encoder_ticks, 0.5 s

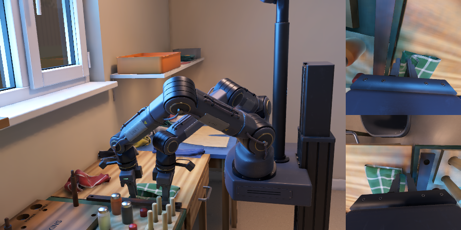R joints -73 89 -34 50 18 70 48, 364 279 787, 8 -17 -98, -9 98 -18, 18. L joints 34 48 31 92 -42 54 -153, 490 270 782, -5 -17 -98, 18 -97 16, 18. Torso joints 466. Base. Camera 41 1355 1353, 25 -94 -23, -97 -25 -4
1214,3055,1665,2619,2251,2846,2590,18,2435,2591,2401,3092,1569,2666,306,18,466,0,0,2048

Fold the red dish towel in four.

1201,3016,1657,2660,2280,2813,2570,21,2413,2557,2387,3091,1555,2695,331,19,465,0,0,2048
